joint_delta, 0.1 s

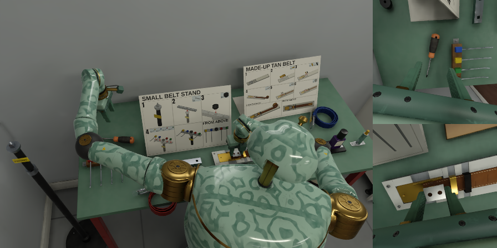R joints 75 3 -90 80 -142 104 22, 433 45 46, 0 -1 -100, 40 -92 1, 39. L joints 73 83 -59 70 -129 122 -139, 388 622 213, 2 -14 -99, -99 -12 0, 52. Torso joints 375. Base. Camera -340 147 1188, 61 11 -79, 21 -98 3

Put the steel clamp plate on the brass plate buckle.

R491496498492495489503496 L500500500498501500499500 B500500500
